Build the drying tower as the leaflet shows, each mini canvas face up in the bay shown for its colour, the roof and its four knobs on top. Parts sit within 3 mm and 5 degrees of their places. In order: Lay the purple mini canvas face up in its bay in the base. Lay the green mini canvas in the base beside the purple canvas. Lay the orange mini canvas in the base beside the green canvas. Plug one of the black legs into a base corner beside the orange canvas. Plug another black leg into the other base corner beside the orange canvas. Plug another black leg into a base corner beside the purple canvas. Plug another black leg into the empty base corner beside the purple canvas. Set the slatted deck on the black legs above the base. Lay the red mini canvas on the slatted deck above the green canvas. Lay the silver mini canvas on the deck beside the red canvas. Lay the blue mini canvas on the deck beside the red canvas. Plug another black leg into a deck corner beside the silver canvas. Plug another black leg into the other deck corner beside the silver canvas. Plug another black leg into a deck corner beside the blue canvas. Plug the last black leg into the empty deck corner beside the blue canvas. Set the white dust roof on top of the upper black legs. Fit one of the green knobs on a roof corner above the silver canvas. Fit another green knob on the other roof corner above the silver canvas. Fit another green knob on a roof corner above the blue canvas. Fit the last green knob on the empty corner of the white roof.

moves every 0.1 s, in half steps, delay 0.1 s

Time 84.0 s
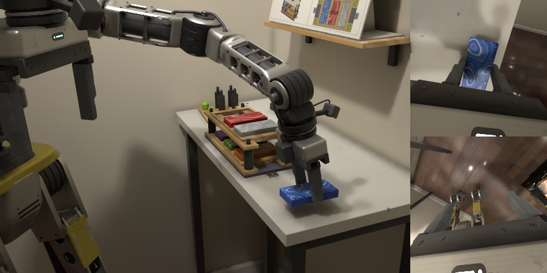C521 R454546371500600500463500407110e401502325 L546606440520598506530500404051e497535496

L470444587
L471446589501498502500
L470448591
L470452591
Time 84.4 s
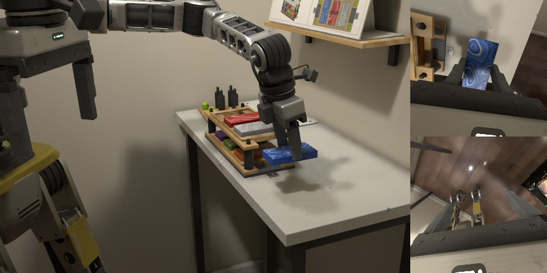C521 R454546371500600500463500407110e401502325 L540593459519598506530500405051e495528519

L468458594
L468466598
L467478602
L467488602500498500500
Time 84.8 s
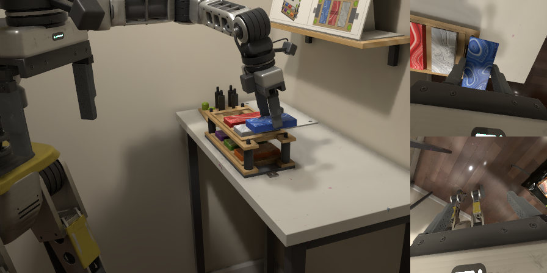C521 R454546371500600500463500407110e401502325 L533583480519598506530500405051e486524539

L466498601
L466508601
L466516601
L466518601
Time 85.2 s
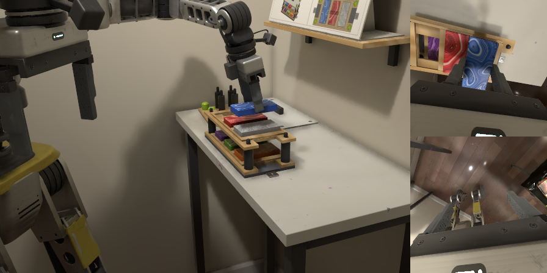C521 R454546371500600500463500407110e401502325 L525583503520598506531499405051e471522557

L468520598503498501500
L470524593
L476526572
L485528540
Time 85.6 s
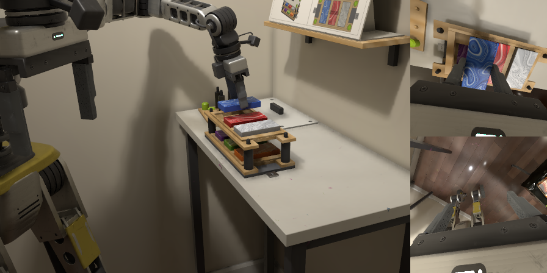C521 R454546372500600500463500407110e401502325 L518587524519598507532500405051e454521567

L495522516
L499512504
hold
hold
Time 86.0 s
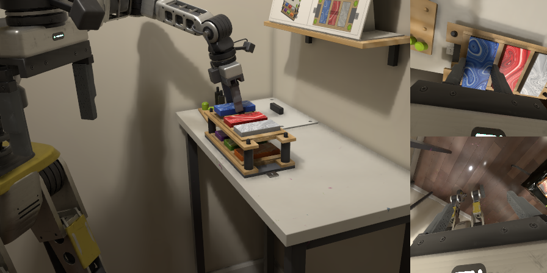C521 R454546371500600500463500407110e401502325 L516592530519598507532501405051e450520568

hold
hold
L502504499497500499500
L502506499
L500508500
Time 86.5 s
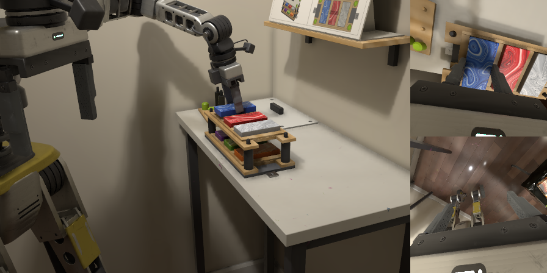C521 R454546371500600500463500407110e401502325 L516593530519598506532499405051e450520568

L500510500
L500512500
hold
hold
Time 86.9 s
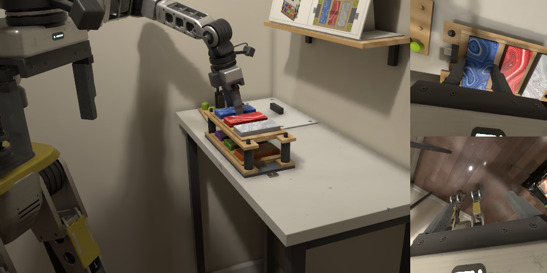C521 R454546372500600500463500407110e401502325 L516595530519598506532499405051e450520568

L500500500
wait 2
L500500500500500500510
L502498499500500500508
L502496499
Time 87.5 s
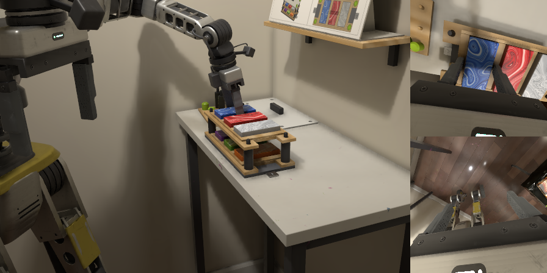C521 R454546372500600500463500407110e401502325 L516595530519598506532499405060e450520568

L500492500
L498484501
L498474507498498501500
L496472533497492503500
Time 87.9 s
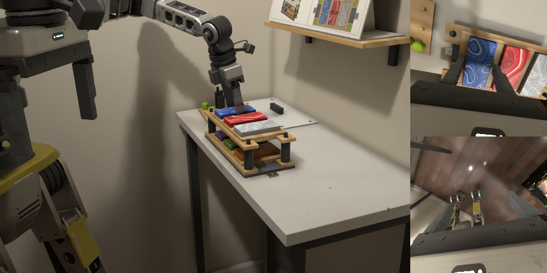C521 R454546372500600500463500407110e401502325 L517593530519598506532499405059e450520568

L494476561497486503500e464500513
L490486583495482506500e458502513
L486494597496478508487e462500512
L488496602496476508500e467498508
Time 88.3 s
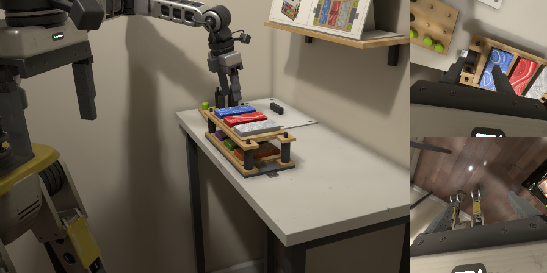C521 R454546371500600500463500407110e401502325 L515587545515599505543498410058e443520570

L486498603495474510488
L486498603495474510500
L487496600496474508500
L485496601496474508500
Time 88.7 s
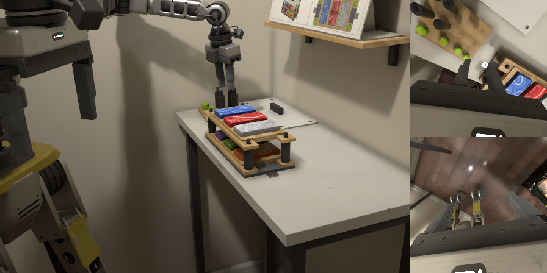C521 R454546372500600500463500407110e401502325 L512587567508600503560498420034e437519572

L487500600496476508500
L490512589496480508500
L492526574498484507500
L495532545501490504500
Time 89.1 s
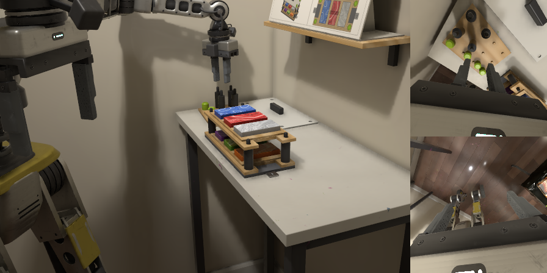C521 R454546372500600500463500407110e401502325 L509588588501600500573499432034e439519571

L498530520
L499518504
L500504500500500500500
hold
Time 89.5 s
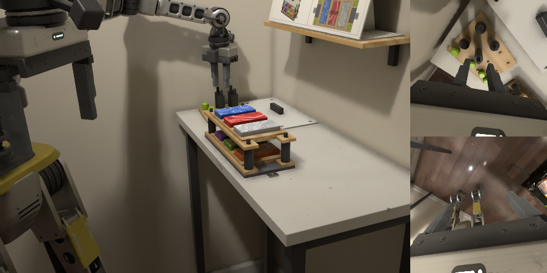C521 R454546371500600500463500407110e401502325 L509593592500600500575500434034e442520571

hold
L501510497
L501522497
L500536500
L501546502
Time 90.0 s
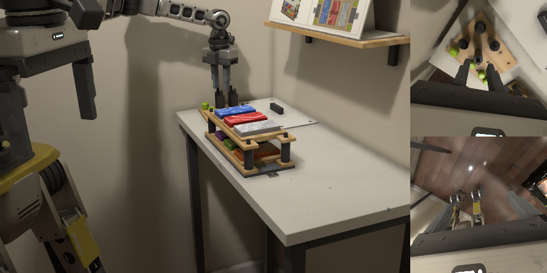C521 R454546371500600500463500407110e401502325 L509595592500600500575500434034e443520570

L500546500
L500538500
L498526501
L500514500
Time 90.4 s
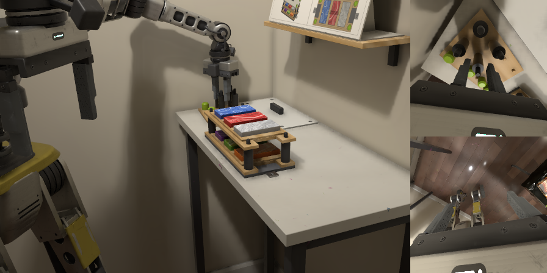C521 R454546372500600500463500407110e401502325 L509605592500600500575500434034e447521569

L500506500
L500502500
hold
L500500500500500500479
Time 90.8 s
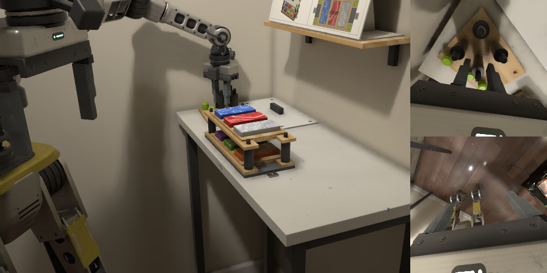C521 R454546372500600500463500407110e401502325 L509607592500600500575500434034e448521569

hold
hold
hold
L500496500
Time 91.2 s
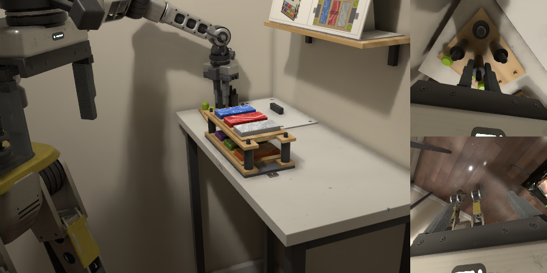C521 R454546372500600500463500407110e401502325 L509607592500600500575500434021e448521569

L500482500
L502464493500500500490e481500506
L512450465500504500500e477500507
L520444437500510500500e482498508
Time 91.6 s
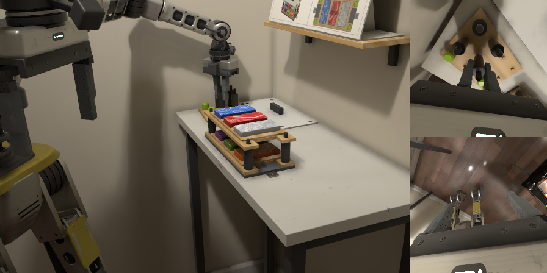C521 R454546372500600500463500407110e401502325 L509602591500600500575500433021e446521570

L526446421500512500500e492496502
L530450413500512500500e504500499
L530452409500512500500
L530454409498514501500
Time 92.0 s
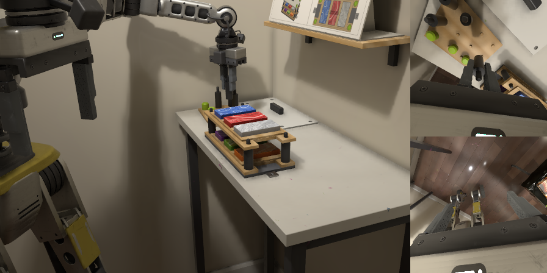C521 R454546372500600500463500407110e401502325 L514591575501600500569500428021e444520570

L530454409498514501500
L530454409500514500500
L532460406500514500500
L533468404498516501500
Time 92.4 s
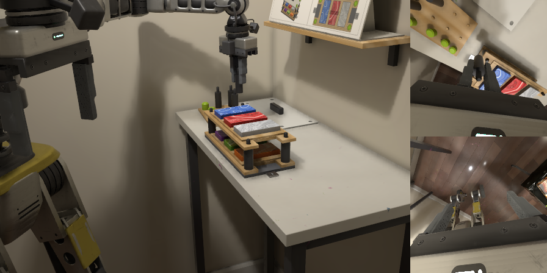C521 R454546372500600500463500407110e401502325 L522580552501600501560500420021e450521568

L532476402498516501500
L532486400500516500500
L534494399500514500500
L534504399500514500500e565496459
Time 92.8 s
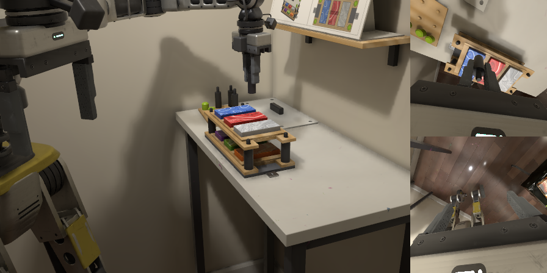C521 R454546372500600500463500407110e401502325 L529575530501600500550500413021e462521563

L534510399500514500500e564496455
L534514399500514500500e561500447
L534516399500514500500e559504442
L532518402497512499500
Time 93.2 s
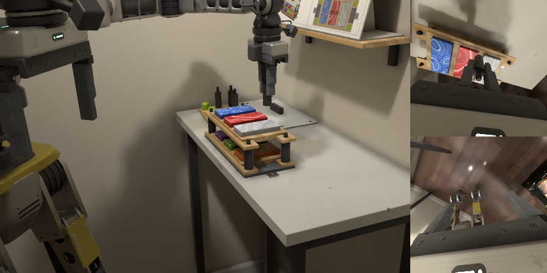C521 R454546372500600500463500407110e401502325 L536577507500600500540500408021e476521552

L530520407497510499500
L528522416500510500500
L518526444
L509528474499504498500
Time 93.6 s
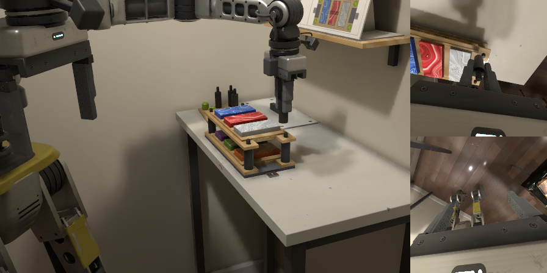C521 R454546371500600500463500407110e401502325 L543582488500600500533500406021e488522537

L503518495
hold
hold
hold
L500500500
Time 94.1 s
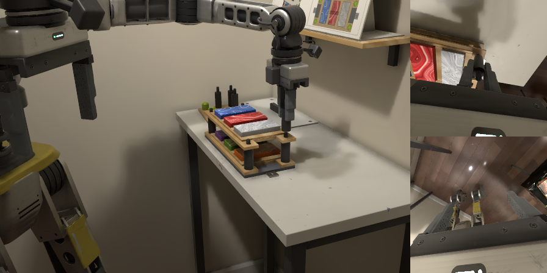C521 R454546371500600500463500407110e401502325 L543585486501600500532499405021e489524535

L500504500
L500508500503500501500
L500510500
L500510500500500500500
L500510500
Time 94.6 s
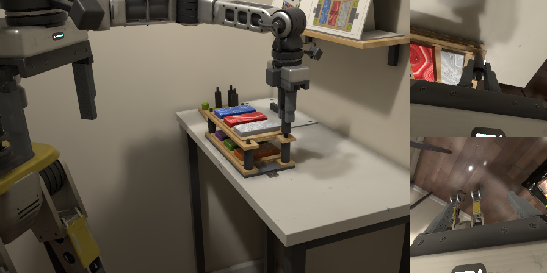C521 R454546371500600500463500407110e401502325 L543587486500600501532501405021e490524534

L498510501
L500512500
L500508500
L500504500
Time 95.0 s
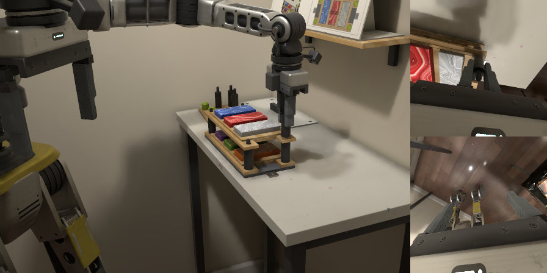C521 R454546371500600500463500407110e401502325 L543589486500600500532500405021e489525534

hold
hold
L500500500500500500510
L500498500500500500509
L500496500
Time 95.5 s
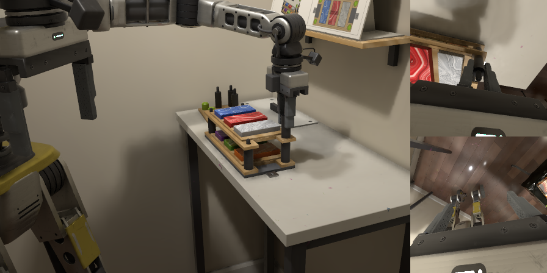C521 R454546371500600500463500407110e401502325 L543590486500600500532500405030e489526534

L500492500
L499480498
L500464500
L501440502500498500500
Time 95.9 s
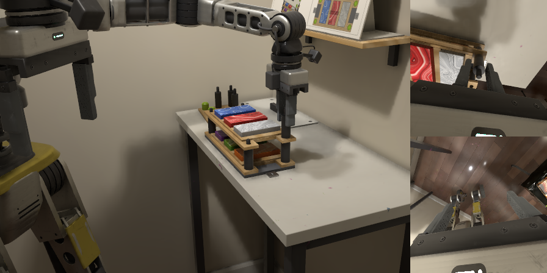C521 R454546372500600500463500407110e401502325 L543587486500600500532500405030e489525534

L497426509501496502500
L490442537501494502500
L487470565500492500500
L483494585500490500500
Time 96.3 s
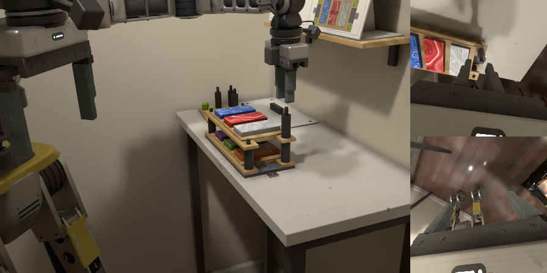C521 R454546371500600500463500407110e401502325 L542574490500600500535500406030e488520537

L479510594500488500504
L478518599500488500500
L478518599500488500500
L478516599501486502500
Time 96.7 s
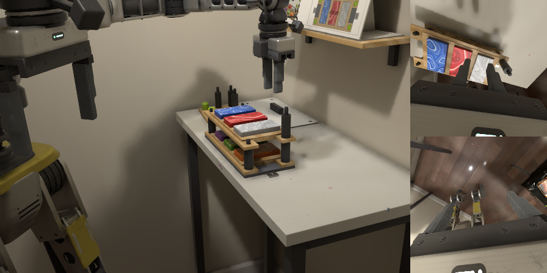C521 R454546372500600500463500407110e401502325 L538575510500600500542500409034e478521550

L478516599501484502500
L478518599500484500500
L478518599500486500500
L478516599500486500500
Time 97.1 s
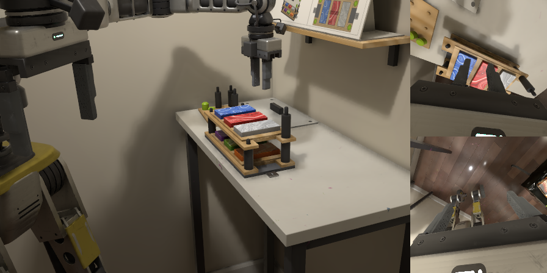C521 R454546371500600500463500407110e401502325 L533579532500600500553500415034e466521560

L478516599500484500500
L478516599500484500500
L478518599502486499500
L478518599502486499500
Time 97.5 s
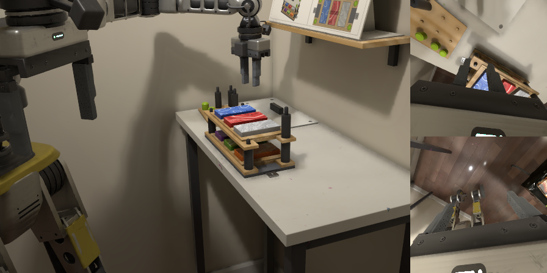C521 R454546372500600500463500407110e401502325 L528582555500600499562500422034e457521565

L478516599500486500500
L478516599500486500500
L480518596500488500500
L480520592500490500500
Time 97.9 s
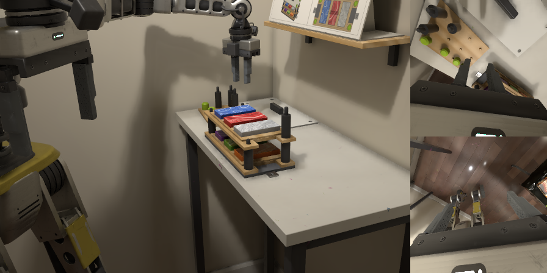C521 R454546372500600500463500407110e401502325 L524586577500600500570500429034e453520567

L481524581502490499500
L489526554
L495524525
L499514509
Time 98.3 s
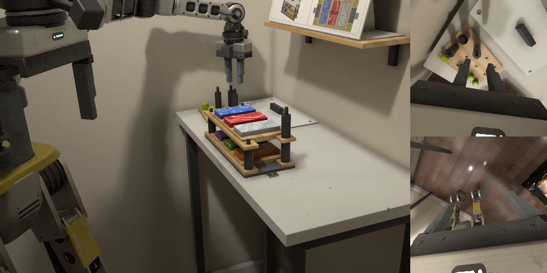C521 R454546372500600500463500407110e401502325 L520591593500600500575500434034e455521566

L499506503501498502500
hold
L502500499500500500500
hold
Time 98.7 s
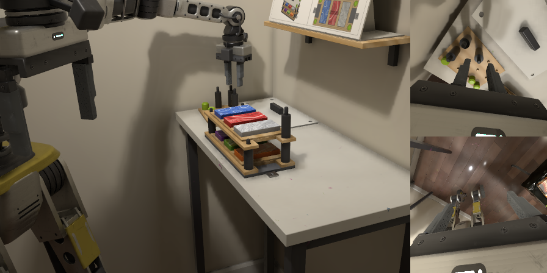C521 R454546372500600500463500407110e401502325 L520593595499600500575500434034e456522566

hold
L502508499
L502520499501502497500
L500536500
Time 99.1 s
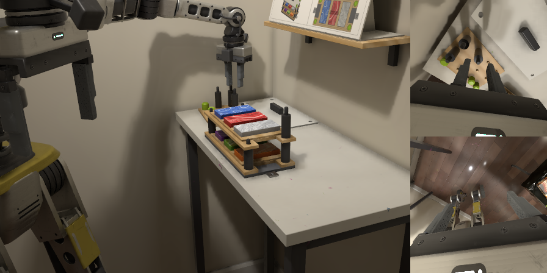C521 R454546371500600500463500407110e401502325 L520595595500600500575500434034e457522565

L498546501
L500546500
L502538499
L500526500
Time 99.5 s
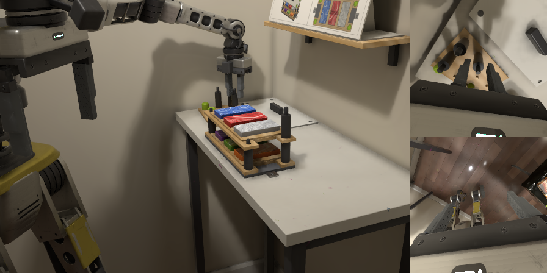C521 R454546372500600500463500407110e401502325 L520604595500600500575500433034e459524564

L500516500
hold
hold
L500500500500500500479
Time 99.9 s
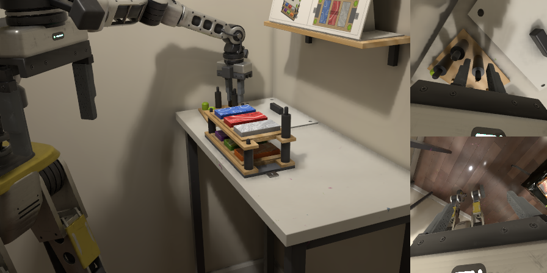C521 R454546372500600500463500407110e401502325 L520607595501600500575500434034e460526563

hold
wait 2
L500498500
L499484498500500500490
L500466494
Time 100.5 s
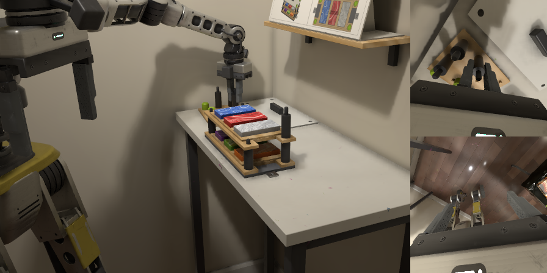C521 R454546372500600500463500407110e401502325 L520607595501600500575500433020e460526563

L499452469500504500500
L501448441498508501500
L501448422498510501500
L500454412500510500500
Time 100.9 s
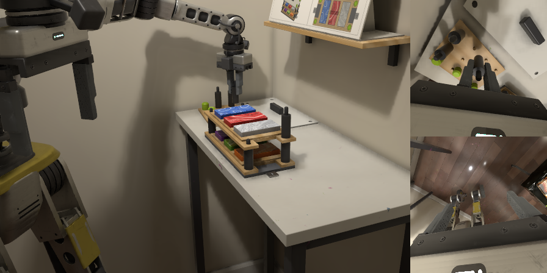C521 R454546372500600500463500407110e401502325 L520598588501600500573500431020e454521567

L501456410500510500500
L501456408498512501500
L501456408498514501500
L501456408498514501500
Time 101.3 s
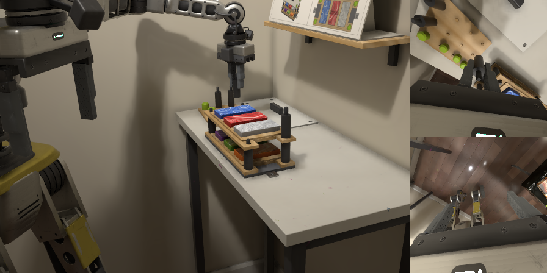C521 R454546372500600500463500407110e401502325 L520587568501600500566500425020e449519569

L502460407498514501500
L502464405500514500500
L501470403501514502500
L501478401499514503500
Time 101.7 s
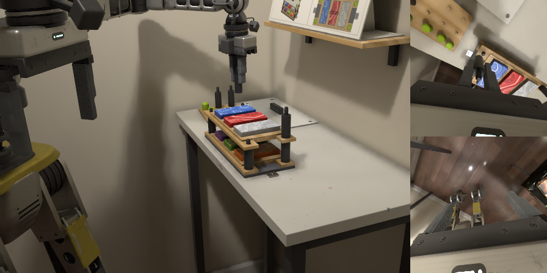C521 R454546372500600500463500407110e401502325 L520578547501600500558500419020e450519568

L502488399498514501500
L501494397500514500500
L501502397500514500500
Re500500500 L502508399498512501500e551506469
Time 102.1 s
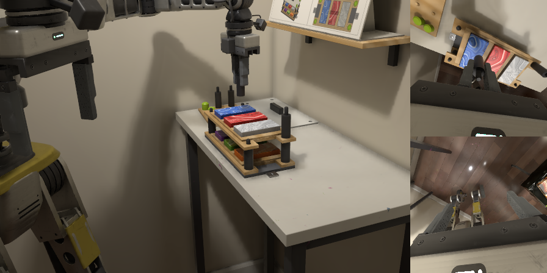C521 R454546372500600500463500407110e401502325 L520575525500600501549500413020e459521564

L500514399498512501500
L500514399499512498500
L500516399500512500500
L503514401500512500500
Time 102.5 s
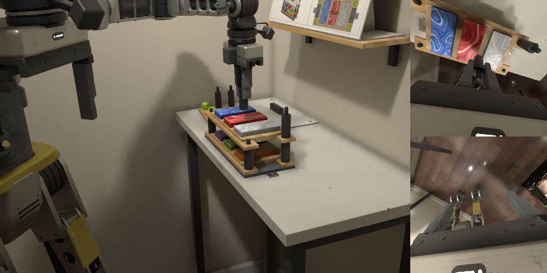C521 R454546372500600500463500407110e401502325 L520577502501600500540500408020e472523556

L502520407498510501500
L500524418498508501500
L500526448500506500500
L501524477
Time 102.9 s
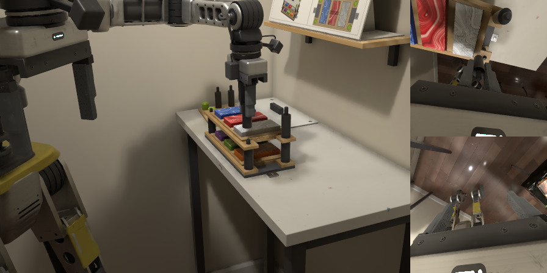C521 R454546371500600500463500407110e401502325 L520582482500600500533500406020e483527544

L500516494
hold
hold
hold
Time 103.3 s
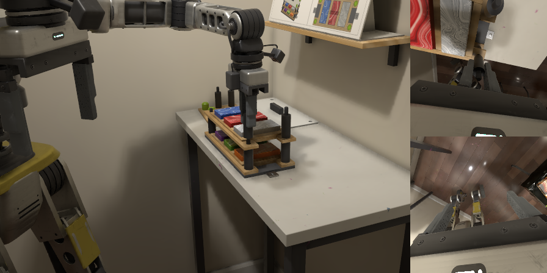C521 R454546372500600500463500407110e401502325 L521585479500600500532500405020e485528541

L500500500499500498500
L501504502
L501508502
L501510502
L500512500
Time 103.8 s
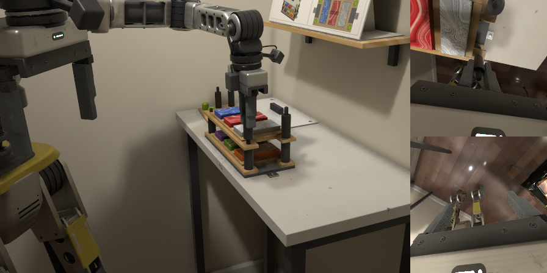C521 R454546372500600500463500407110e401502325 L521586479501600500532500405020e484529542

L500512500
L500510500
L500510500
L500508500
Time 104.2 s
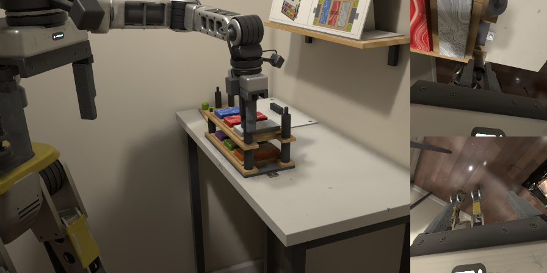C521 R454546372500600500463500407110e401502325 L521588479501600500532500405020e484530541

L500504500
hold
hold
L500500500499500498510
L500498500
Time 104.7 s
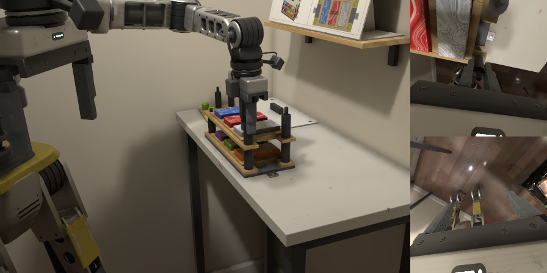C521 R454546371500600500463500407110e401502325 L521589479501600500532500405020e484530541

L500496500
L500492500
L500480500
L500464500
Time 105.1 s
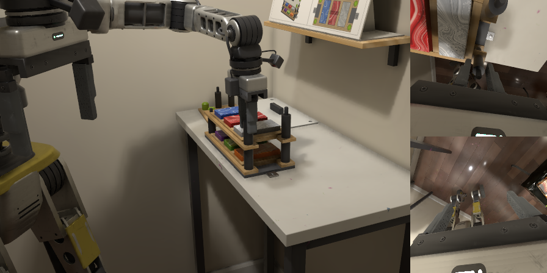C521 R454546371500600500463500407110e401502325 L520588479502600500532499405030e484530542

L499440504500498500500e499476504
L499426511502494499500e497468509
L495442537504488499500
L492470568504482499500
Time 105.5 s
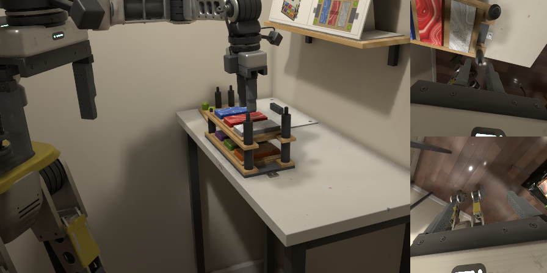C521 R454546371500600500463500407110e401501325 L520575481503600500535500406030e484525543

L490492589505478496500
L489508600507474496505
L488516604507472496500
L488516604507470496500
